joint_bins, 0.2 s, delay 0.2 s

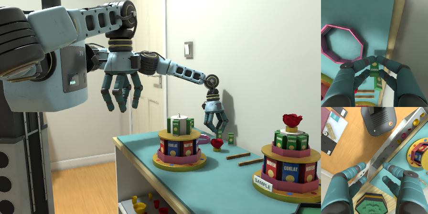R joints 99 66 -76 135 108 -103 3, 326 -202 277, 0 0 -100, 36 93 0, 35, tips 19 -26 131, 19 25 131, -19 26 131, -19 -26 131. L joints 87 39 -112 45 -63 64 29, 616 360 62, 11 -18 -98, 86 51 0, 0, tips 18 10 128, 19 -5 127, -19 -17 130, -19 16 130. Torso joints 666. Base. Camera 503 -898 398, -11 98 -18, 99 11 -2

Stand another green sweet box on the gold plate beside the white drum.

128 128 128 128 128 128 128 80 128 128 128 128 128 128 128 128 128 128 128 128 141 134 129 154 123 138 114 36 128 130 129 128 123 130 128 124 130 128 133 130 128 128 128 128
